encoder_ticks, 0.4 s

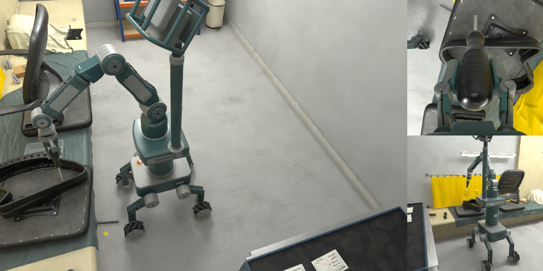R joints -13 21 105 11 48 76, 500 146 558, 7 17 -98, 93 33 13, 31. Base. Camera 192 1013 1569, -28 -59 -75, -94 33 9
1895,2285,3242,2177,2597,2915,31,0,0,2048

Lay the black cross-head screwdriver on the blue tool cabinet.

1967,2073,3400,2412,2582,3012,0,0,0,2048
